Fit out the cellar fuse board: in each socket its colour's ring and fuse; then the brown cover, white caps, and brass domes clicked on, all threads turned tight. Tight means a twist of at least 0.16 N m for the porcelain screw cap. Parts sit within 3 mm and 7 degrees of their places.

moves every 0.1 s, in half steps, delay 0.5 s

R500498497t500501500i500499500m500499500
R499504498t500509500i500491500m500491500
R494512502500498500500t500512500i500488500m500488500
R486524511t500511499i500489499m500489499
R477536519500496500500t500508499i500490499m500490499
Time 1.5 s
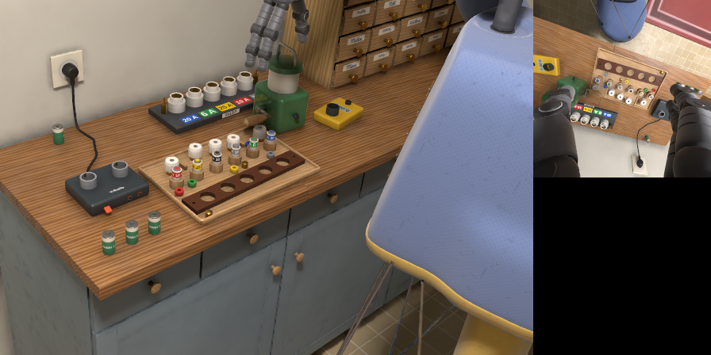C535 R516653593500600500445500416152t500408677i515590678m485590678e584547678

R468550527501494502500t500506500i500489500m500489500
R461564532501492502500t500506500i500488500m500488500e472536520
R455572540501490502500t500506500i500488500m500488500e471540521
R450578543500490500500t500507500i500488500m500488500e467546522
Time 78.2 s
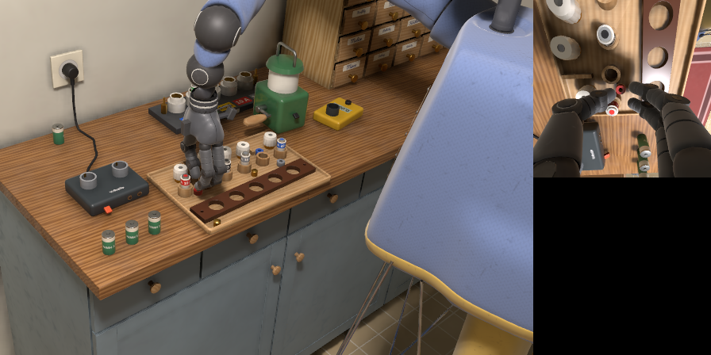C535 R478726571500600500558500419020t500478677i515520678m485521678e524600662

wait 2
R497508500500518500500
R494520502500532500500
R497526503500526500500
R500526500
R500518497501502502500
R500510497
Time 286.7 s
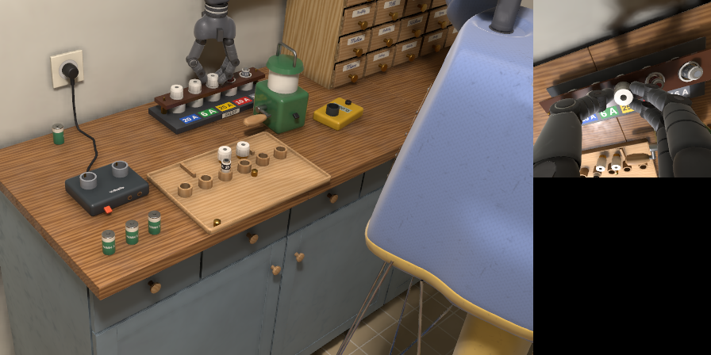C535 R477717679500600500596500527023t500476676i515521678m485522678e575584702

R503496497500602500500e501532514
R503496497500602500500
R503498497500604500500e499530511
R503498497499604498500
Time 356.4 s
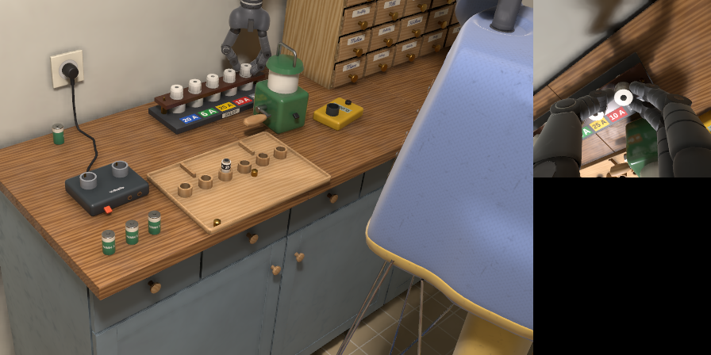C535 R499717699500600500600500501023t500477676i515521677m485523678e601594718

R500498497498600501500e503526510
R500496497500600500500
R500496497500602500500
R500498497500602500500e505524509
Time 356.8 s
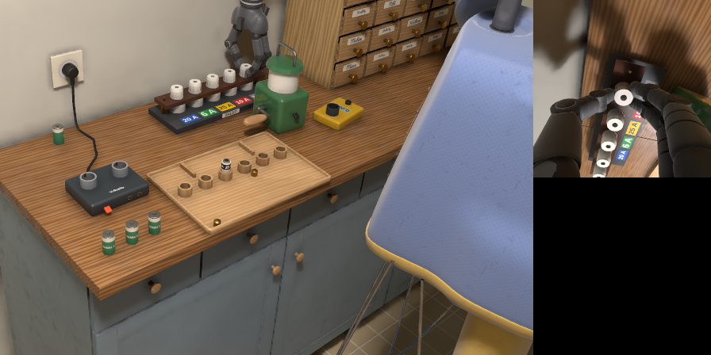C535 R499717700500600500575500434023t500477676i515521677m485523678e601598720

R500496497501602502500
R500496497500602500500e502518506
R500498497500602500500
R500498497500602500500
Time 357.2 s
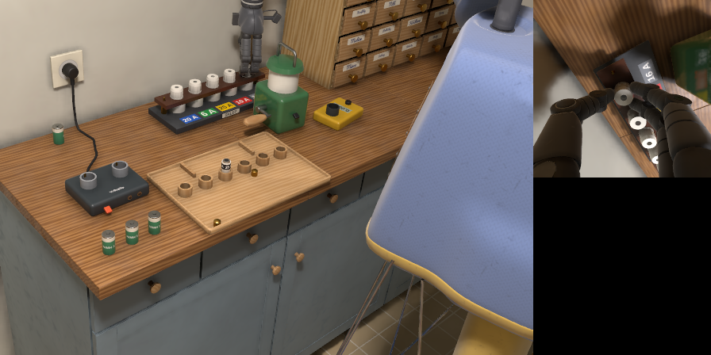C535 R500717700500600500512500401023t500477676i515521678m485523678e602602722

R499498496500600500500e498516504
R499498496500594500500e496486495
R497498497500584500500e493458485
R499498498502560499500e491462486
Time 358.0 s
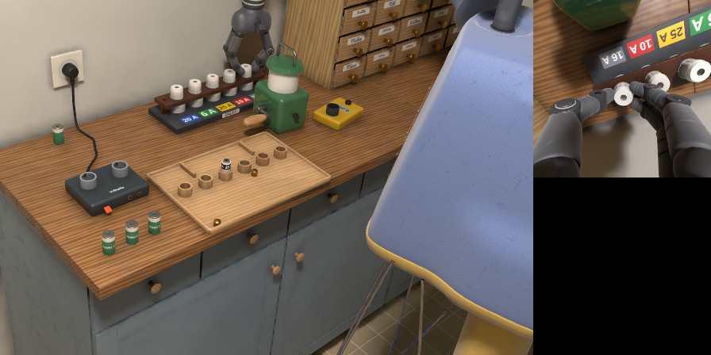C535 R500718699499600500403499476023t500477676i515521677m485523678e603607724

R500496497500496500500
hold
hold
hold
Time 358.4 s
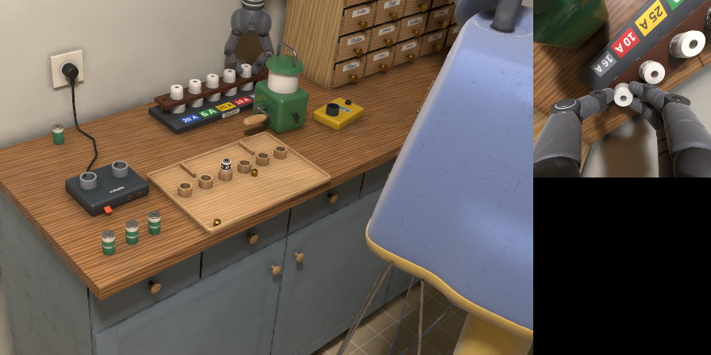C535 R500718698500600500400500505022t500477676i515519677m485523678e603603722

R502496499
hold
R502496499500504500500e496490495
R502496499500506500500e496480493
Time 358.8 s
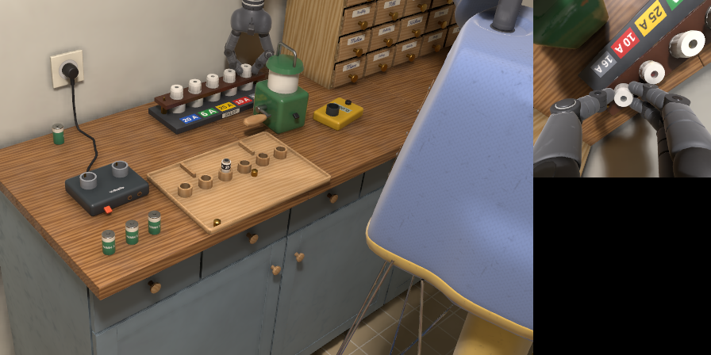C535 R500718698500600500400500505022t500477676i515519677m485523678e603603722

R502496499501510502500e496482493
R502496499500516500500
R502496499500520500500
R500496500500518500500
R500496500502514499500i500494497m500483494
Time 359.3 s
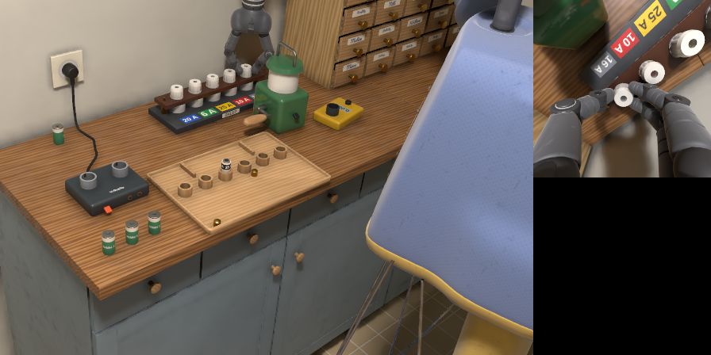C535 R500718698500600500400500506022t500477676i515519677m485523678e603602722

R501496502502510499500
hold
hold
Rt500512496i500496499m500487496
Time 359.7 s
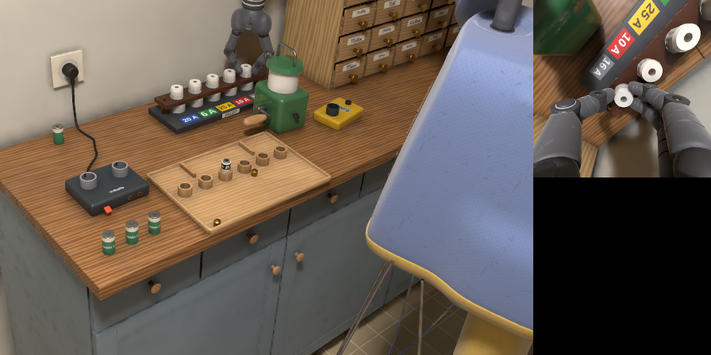C535 R500718698500600500401500516022t500477676i515518677m485524678e603599721

R501494502t500504499i500499500m500495499
R501492502t500499500i500501500m500501500e502496499
R501490502t500498500i500502500m500502500e502494499
R501478502t500497500i500503500m500503500e504492499
R502464499e506488498
R494458484500498500500t500499500i500500499m500501500e496484493
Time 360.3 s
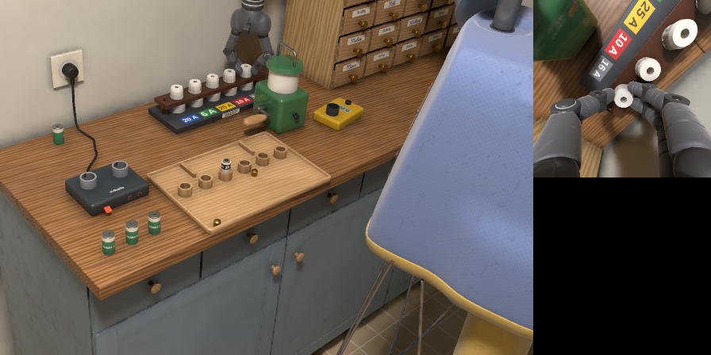C535 R500718698500600500402500521022t500477676i515518677m485525679e602600721

R483460467500496500500i500503500m500499500e481482487
R465470441500492500500i500504501e455484480
R452482420500490500500t500499500i500504501m500499499e438488475
R444488401500488500500e425488468
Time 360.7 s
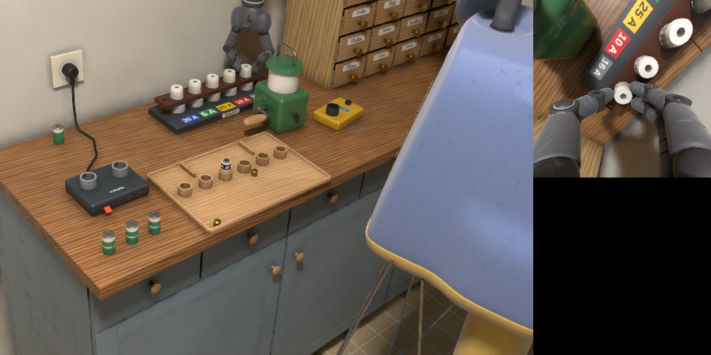C535 R500715699500600500402500522028t500474676i515521677m485527679e602598721

R447488391500488500500i500502500e421490464
R453490383500488500500e423492463
R465494379500488500500e430494465
R478498376500490500500e434498466
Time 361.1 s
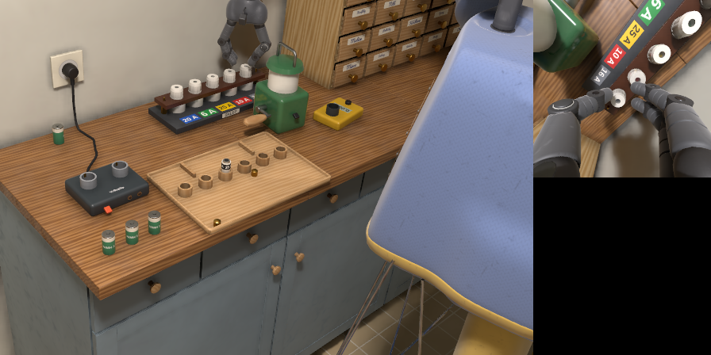C535 R495708690500600500402500518030t500473677i515524678m485527679e599594718

R488500372500492500500e438500465
R496504372498494501500e441502466
R501504372498494501500e442502464
R503500374498494501500e441500460
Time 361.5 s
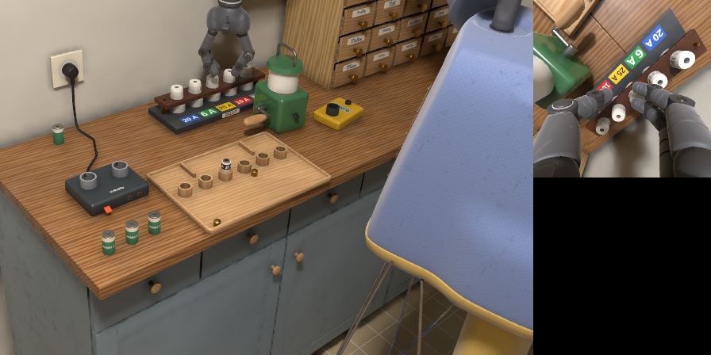C535 R485707668500600501400500510031t500472677i515526678m485527678e583590710

R504500373499494498500e438500453
R501500372499494498500e434502448
R501502372499494498500e433502444
R501502372498494501500e433502441
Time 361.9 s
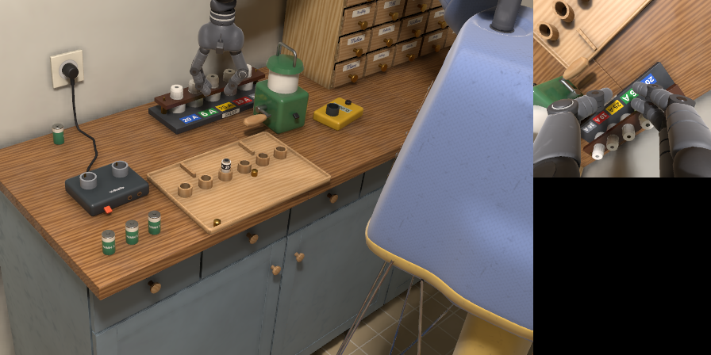C535 R482708638499600501400499503032t500472677i515526678m485527678e566588700

R504506373498494501500e434506438
R507508373500494500500e431512435
R507514373499494498500e430514428
R504522375499494498500e431518425
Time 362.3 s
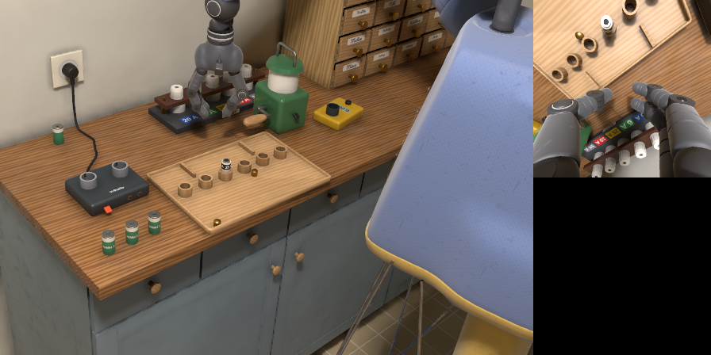C535 R483708615500600501400500500032t500472677i515526678m485527678e555588691

R502532377498494501500e431526422
R501536378498494501500e433530418
R502538379e436532415
R503538384500496500500e439534413
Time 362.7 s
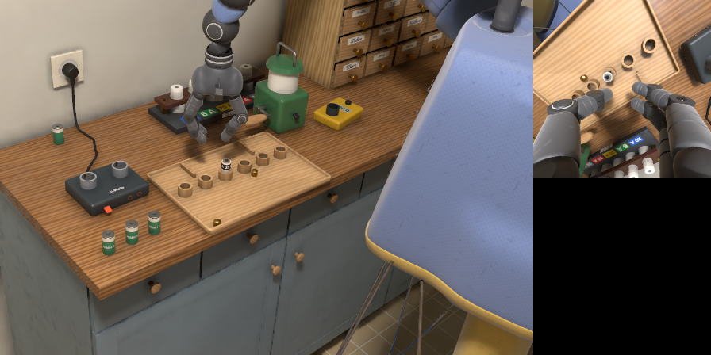C535 R484710586500600501400500495032t500472677i515526678m485527678e537588672

R504538391500494500500e446532415
R503534409e459530431
R502528433498498501500e471528452
R503518459498498501500e483518473
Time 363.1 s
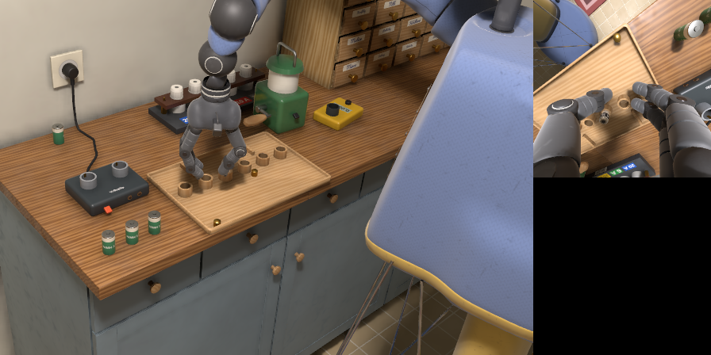C535 R484717563500600501400500491032t500472677i515526678m485527678e526591659

R502510477
R502504490
hold
hold
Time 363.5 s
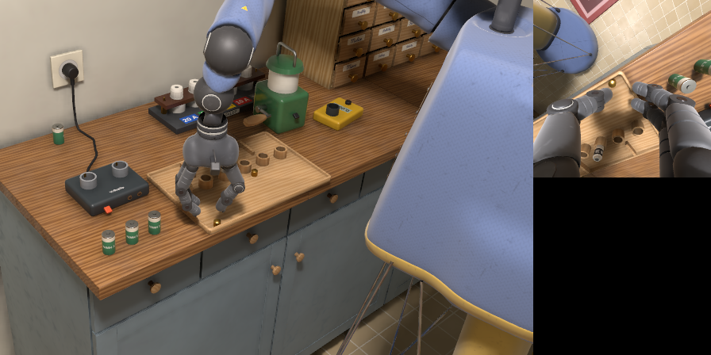C535 R485725541500600501401501488032t500472677i515526678m485527678e513599637

hold
hold
R500502497500500503500t500505500i500496500m500496500
R502506496499500506500
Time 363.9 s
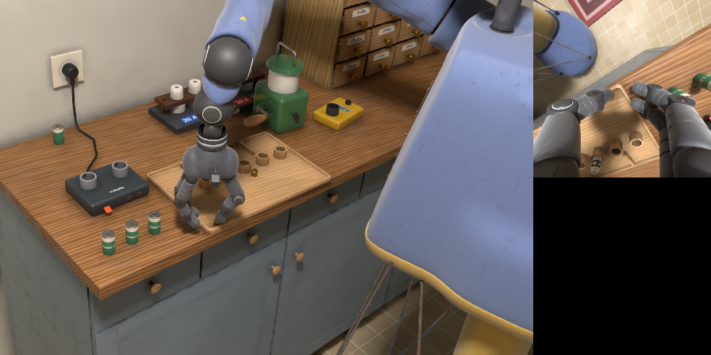C535 R485727539500600501401500488032t500472677i515526678m485527678e512600635

R505508496499500508500t500505500i500496500m500496500e497520513
R505510496499500511500t500502500i500499500m500499500e495534519
R504510499499500511500t500507498i500495499m500495499e493552526
R503506500499500508500t500502499i500499500m500499500e493556529
R503504500499500506500t500508497i500494498m500494498e494544518
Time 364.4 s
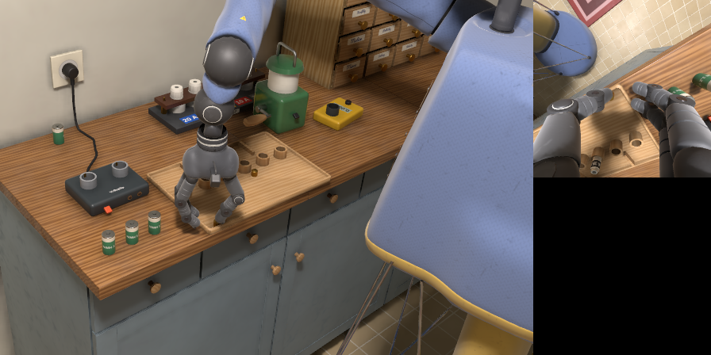C535 R485727538499600500401499488028t500475677i515524678m485525678e512600635

Rt500496502i500501501m500500501
R500502500t500495502i500501501
R501500504m500502501
R502502512t500493502e506490508
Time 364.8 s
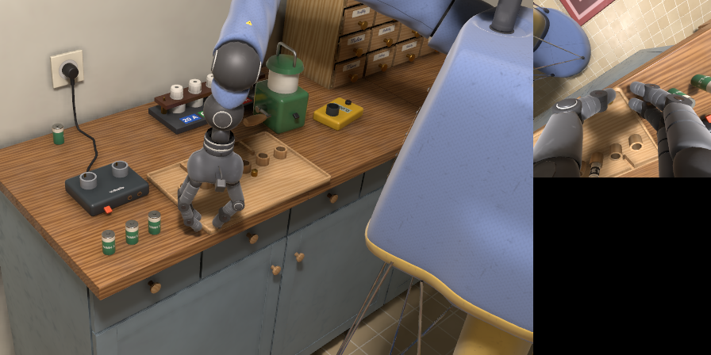C535 R485730538492600499401492488018t500481676i515520677m485521677e510609639

R500502518t500493502e510478510
R498502523t500493503e513472513
R499502524t500493503e514474514
R499502524e511484514
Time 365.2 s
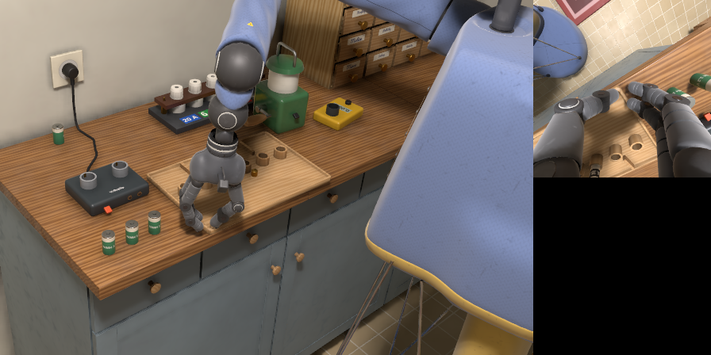C535 R485730538490599499401490488016t500482675i515520678m485520678e510611641

R498502520
R499498514
R499498508t500500499
Rt500501499
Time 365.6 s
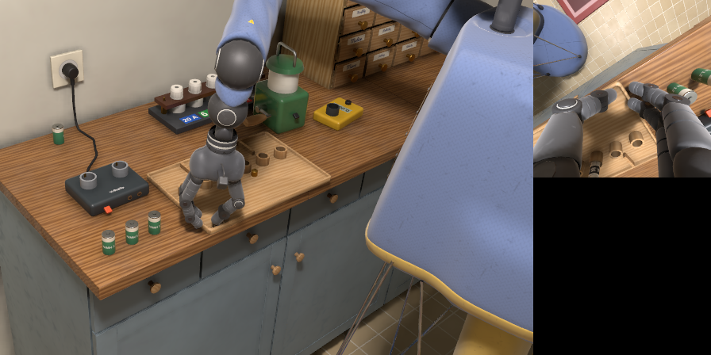C535 R485729541490600499401490488018t500479676i515520678m485521678e512607642

R500496500t500503499
R500492497502500499500t500503499
R500488497502500496500
R499486498501500492500
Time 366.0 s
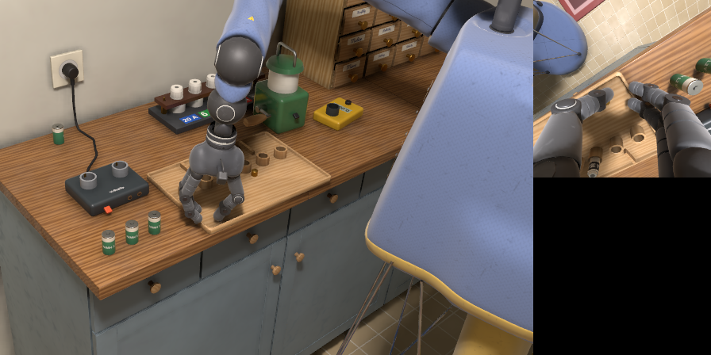C535 R484730546490600499401490488024t500474678i515520678m485521678e514605645

R499486498501498489500t500501500
R505486503501494489500
R516488507502488490500
R528492516501482494500
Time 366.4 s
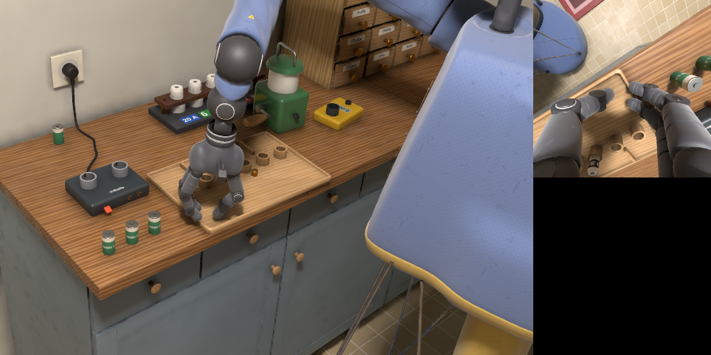C535 R484729547490600499401490488022t500476677i515520678m485521678e514604645

R536496519500478497500
R528498516500482500500
R515498506
R504498499502498499500
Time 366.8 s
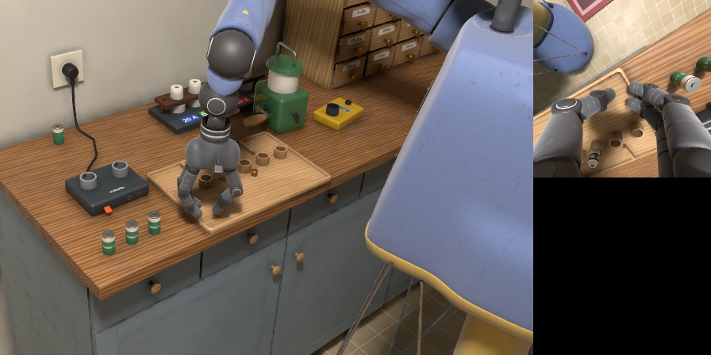C535 R484727547497600500401497486020t500478677i515520678m485521678e514603645

hold
hold
hold
hold
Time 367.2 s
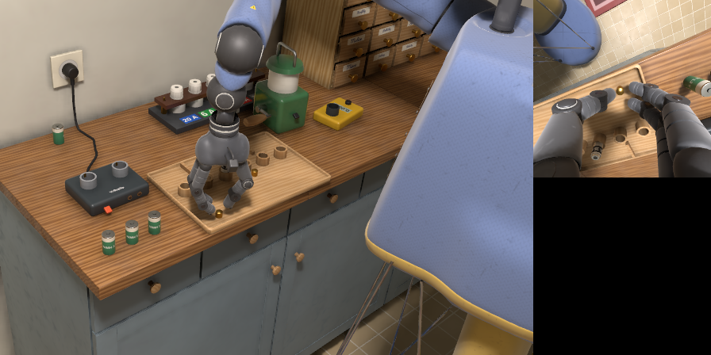C535 R490726551499600500404500472020t500478677i515520678m485521678e516602648

hold
hold
hold
hold
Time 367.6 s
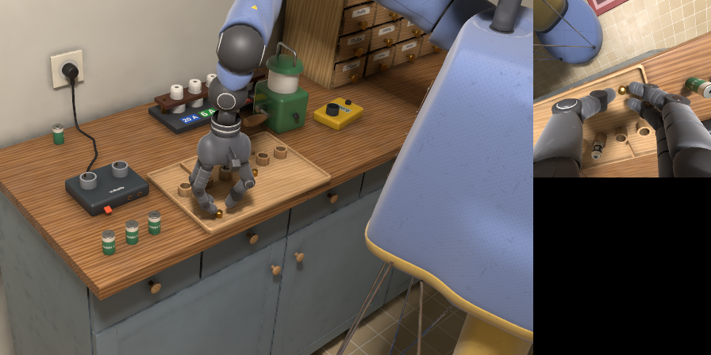C535 R491726551500600501404500472020t500478677i515520678m485521678e516601648

R503506500500496500500
R504514505500492500500e501504507
R504520505
R503522503500496500500
R503522500
R502516499
R500508497
R500504497
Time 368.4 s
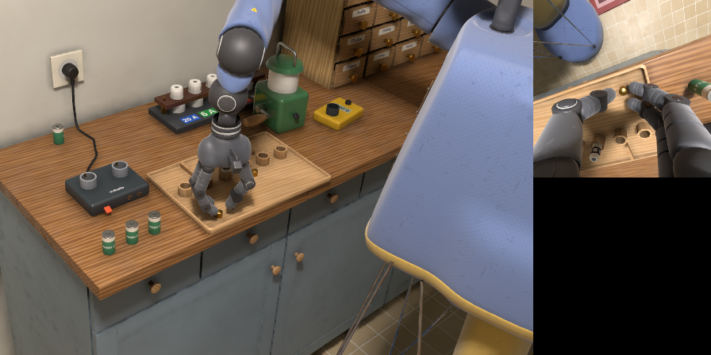C535 R491728552500600500405500468020t500478677i515520678m485521678e516602648

hold
hold
Rt500505500i500495500m500495500
R500500497
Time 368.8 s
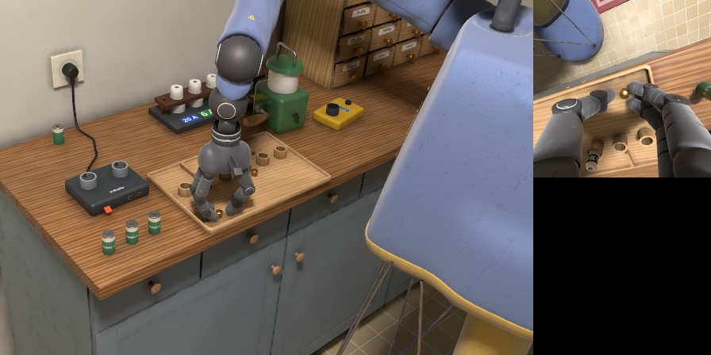C535 R491732552500600500406500467020t500478677i515520678m485521678e515605649

Rm500495500
Rt500506500i500495500m500495500
Rt500506500i500495500m500495500
Ri500495500m500495500
Rt500508499i500495500m500495500
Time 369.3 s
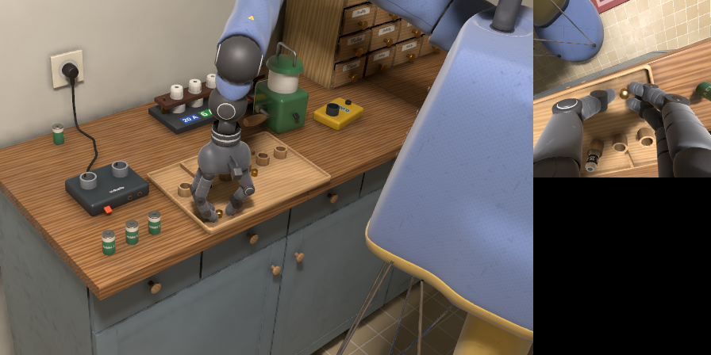C535 R492732552501600500406501467016t500479677i515517678m485517678e515605649

Rt500502499i500495500m500495500
Rt500505498i500498499m500499499
Rt500507497i500498498m500498498
hold
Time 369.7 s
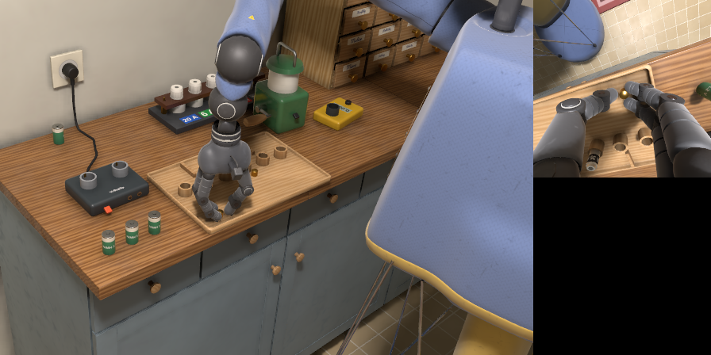C535 R492732552501600500406501467006t500483678i515512678m485512678e515605649

Rt500508498i500497499m500497499
Rt500507498
hold
hold
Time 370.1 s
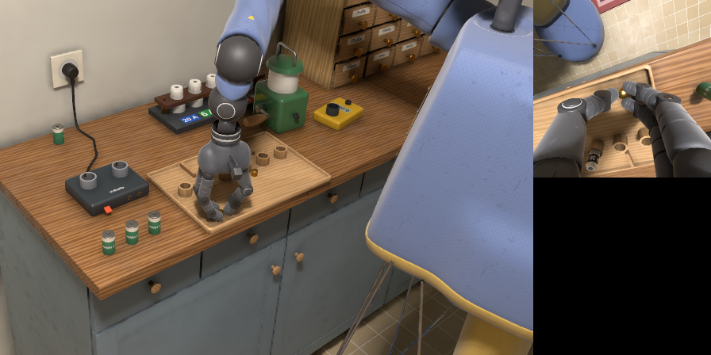C535 R492732552501600500406501467004t500483677i515510678m485510678e515605649

hold
hold
hold
hold
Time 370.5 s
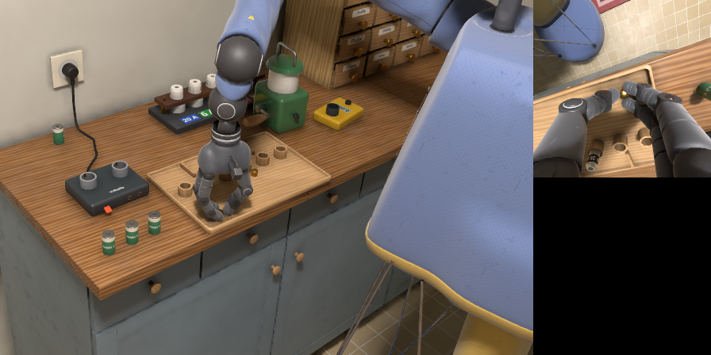C535 R492732552501600500406501467003t500485677i515510678m485510678e515605649

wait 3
R500500497t500506498
Rt500505498m500497499
R500498497i500498499
Rm500498499
R500496497
hold
R500494497t500504499
R500492497
R500488497
